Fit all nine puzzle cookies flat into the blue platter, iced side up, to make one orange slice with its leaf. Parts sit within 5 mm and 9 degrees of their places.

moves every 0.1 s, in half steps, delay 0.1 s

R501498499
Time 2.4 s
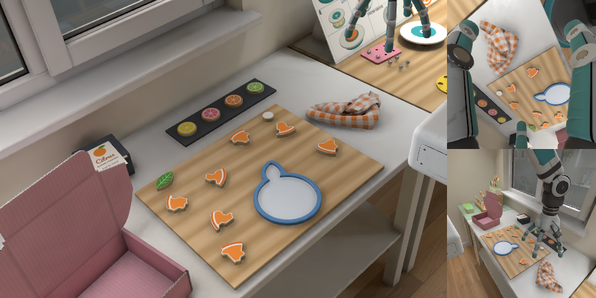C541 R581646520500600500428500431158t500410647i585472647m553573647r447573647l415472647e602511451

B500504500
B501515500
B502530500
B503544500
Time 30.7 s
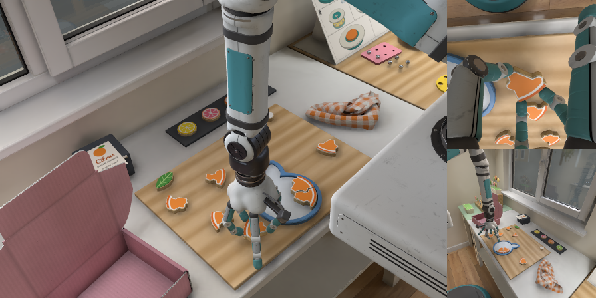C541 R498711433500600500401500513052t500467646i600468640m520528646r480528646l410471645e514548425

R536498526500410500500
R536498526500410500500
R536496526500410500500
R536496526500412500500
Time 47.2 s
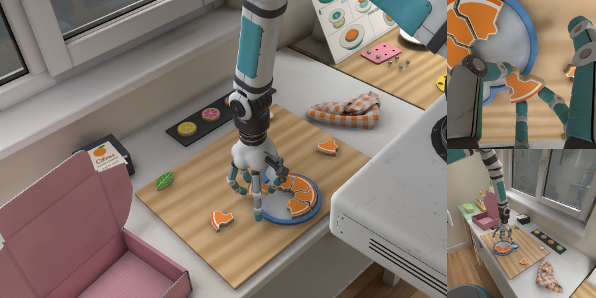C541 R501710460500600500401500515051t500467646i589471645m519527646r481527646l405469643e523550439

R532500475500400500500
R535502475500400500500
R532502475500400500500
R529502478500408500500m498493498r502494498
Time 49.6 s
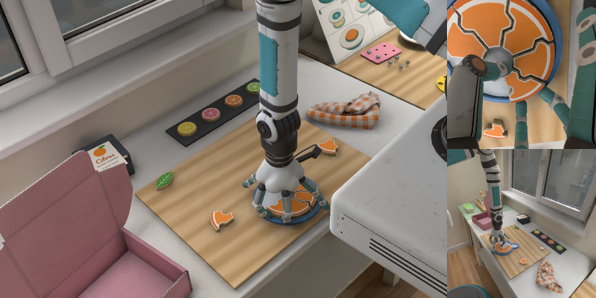C541 R512717450500600500458500409052t500466646i597468641m520527646r480528646l398467638e523554441

hold
Rt500499500m501501500r499501500l502501502
Rr499501500l503501502
Rt500497500m502502500r498503500
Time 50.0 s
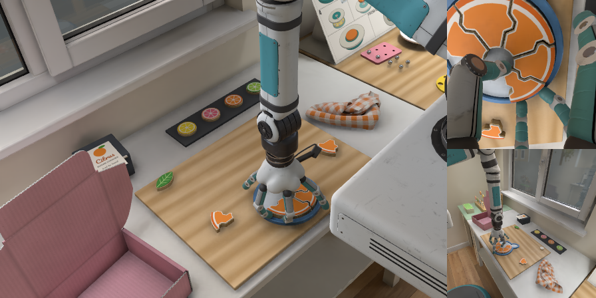C541 R513717450500600500461500408055t500464647i594469642m521528647r479529646l400468640e523554441

R503494500t500494500i506498497m504506500r496506500l495498497
R503490500t500490500i509497494m506509500r494508500l489496492
R503480500t500491500i511496493m506509500r494507500l489496491
R504474501i510497493m504506500r496505500l491497492
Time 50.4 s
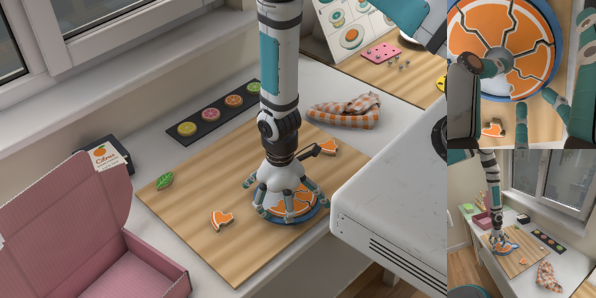C541 R513716450500600500461500408070t500456647i600467639m525534647r475535647l395466636e523552440

R510476512500502500500i508497494l494498495
R521482528500504500500i507498494
R540488554500506500500l498499498
R556492580500510500500l499500499
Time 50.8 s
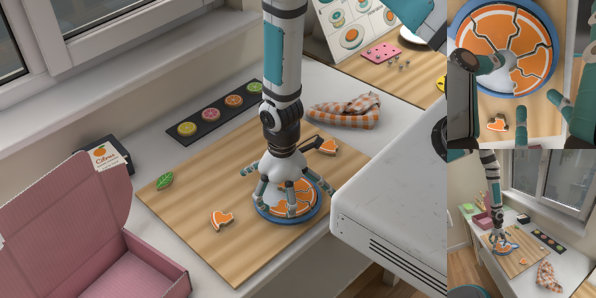C541 R516712454500600500459500409079t500453647i610464631m528539647r472538647l388463630e529548443

R571494603500512500500
R580498614500510500500
R584500618500508500500
R583502616501506499500i501500500
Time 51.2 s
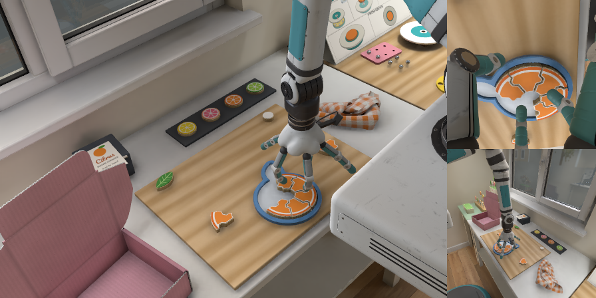C541 R531711477500600499452499412079t500452647i612464629m528539647r472538647l387463629e546550455

R574504605501504499500
R564506590
R546508562
R528510537
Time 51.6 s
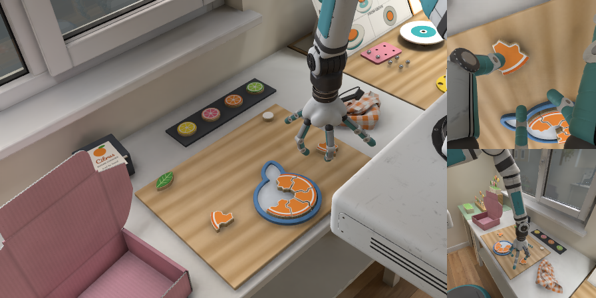C541 R546712499500600499450499414079t500452647i613464629m528539647r472538647l387463629e558556462

R512506517
hold
hold
hold
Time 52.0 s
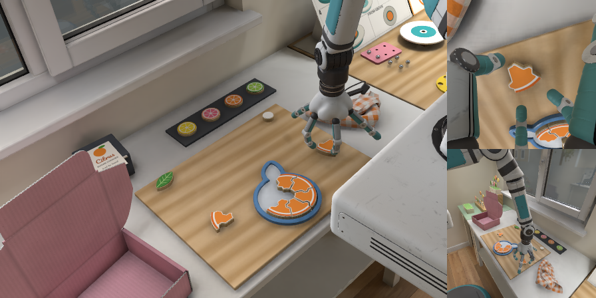C541 R548714503500600500450500414079t500452647i613464629m528539647r472538647l387463629e559558463

hold
hold
R500500497
R498500496
hold
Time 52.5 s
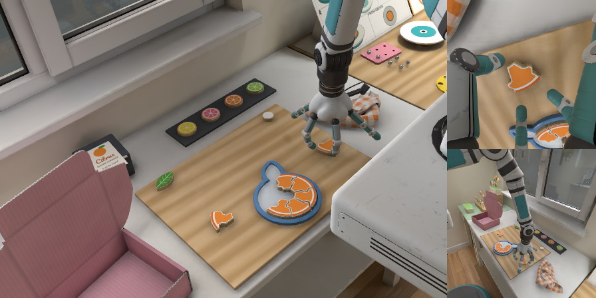C541 R548714502500600500450500414079t500452647i613464629m528539647r472538647l387463629e558558463

hold
hold
R501510499t500504500m498497500r502497500
R501520501t500507500m496494500r504494500
R501524501t500510500m494492500r506492500
